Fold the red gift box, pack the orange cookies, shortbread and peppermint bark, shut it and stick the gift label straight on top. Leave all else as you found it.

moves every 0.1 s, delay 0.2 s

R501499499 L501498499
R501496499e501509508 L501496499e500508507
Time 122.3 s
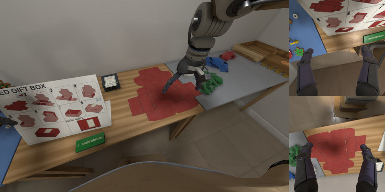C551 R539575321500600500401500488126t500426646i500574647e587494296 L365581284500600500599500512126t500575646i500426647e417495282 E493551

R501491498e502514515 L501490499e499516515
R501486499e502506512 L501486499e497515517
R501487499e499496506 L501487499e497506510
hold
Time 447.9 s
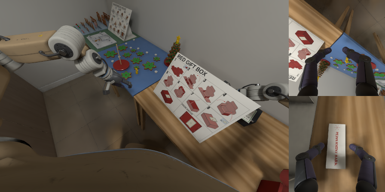C555 R609637345465579550582500557068t500457646i500542647e627558259 L473604339536589529408528528029t500523646i500478646e396537310 E510555

R499499499t500503499i500494499
Rt500510497i500483496
Rt500519494i500470491
Rt500524493i500466489
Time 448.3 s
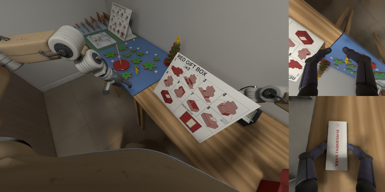C555 R609639345465579551582500557053t500466647i500535647e626559259 L473604339536589529408528528029t500523646i500478646e396537310 E510555

Rt500525493i500464488
Rt500525493
hold
R499496498
R500483497
R502466497
R503448496e513473492
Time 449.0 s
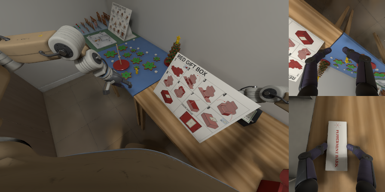C555 R609639345465579550582500557049t500467645i500533646e626559259 L473604339536589529408528528029t500523646i500478646e396537310 E510555

R503436494e513469490
R503429493501499499500e512468489
R503428493502496498500e508468490
R502429493505493496500e507470491
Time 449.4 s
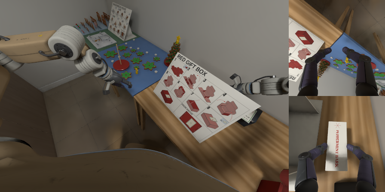C555 R610618343466579551582499557049t500467645i500533646e632550254 L473604339536589529408528528029t500523646i500478646e395537310 E510555

R503427492508489494500e506472490
R503428491510486492500e505474491
R503429491511484490500e503474493
R502431492512484490500
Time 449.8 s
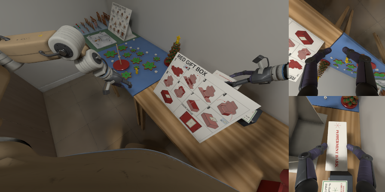C555 R612589341465577554575488565049t500467645i500533646e636538248 L473604339536589529408528528029t500523646i500478646e395537310 E510555

R502434492512484490500
R501444493510486492500
R500457495508490494500
R499474497504494496500e497486502
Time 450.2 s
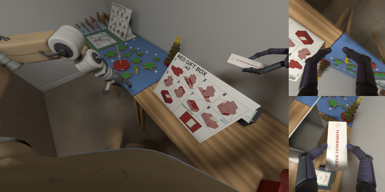C555 R614563338464572559557467575049t500467645i500533646e637528245 L473604340536589529408528528029t500523646i500478646e396537310 E510555

hold
hold
R499498499
hold
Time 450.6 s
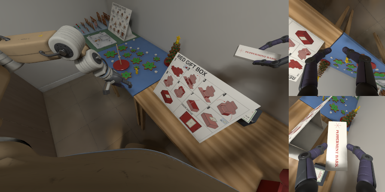C555 R614555337463571560550461578049t500467645i500533646e636523244 L473604340536589529408528528029t500523646i500478646e396537310 E510555

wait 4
R498499498
hold
R498498499501500500500
hold
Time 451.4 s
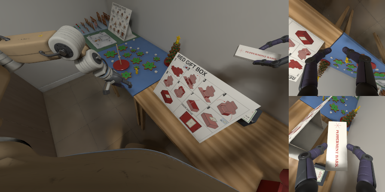C555 R614555337463571559550461578049t500467645i500533646e636523245 L473604340536589529408528528029t500523646i500478646e395537310 E510555

hold
B499499499
B497495494
B493489487
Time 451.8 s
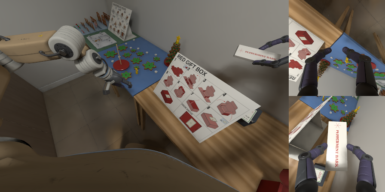C555 R614555337463571560550461577049t500467645i500533646e636523244 L473604340536589529408528528029t500523646i500478646e395537310 E510555

B488482480
B484476473
B480470467
B477466461
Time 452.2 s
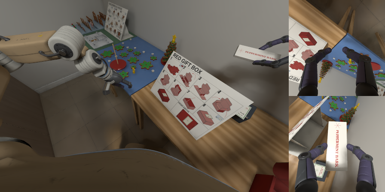C556 R614555337463571560550461577049t500467645i500533646e637523243 L473605339536589529408528528029t500523646i500478646e396537309 E510555

B473462456
B470457450
B468454447
B466451444
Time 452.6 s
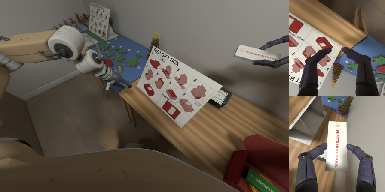C555 R614555337463571560550461577049t500467645i500533646e637523243 L473604339536589529408528528029t500523646i500478646e396537309 E510555

B464449441
B463448440
B462447439
B462447438
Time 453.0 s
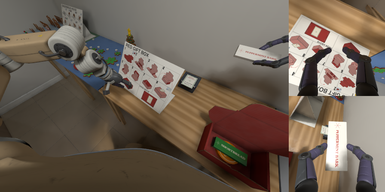C555 R614555337463571560550461577049t500467645i500533646e636523244 L473604339536589529408528528029t500523646i500478646e395537310 E510555

B464450441
B465450442
B467453445
B468454447
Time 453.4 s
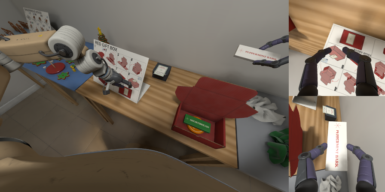C555 R613555337462571560550461577049t500467645i500533646e636523244 L473604339536589529408528528029t500523646i500478646e395537310 E510555

B471459454
B474463458
B478468463
B482474469
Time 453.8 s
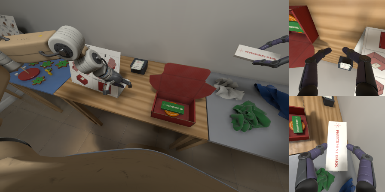C555 R613555337462571560550461577049t500467645i500533646e636523244 L473604340536589529408528528029t500523646i500478646e395537310 E510555

B486479476
B490485483
B494491490
hold
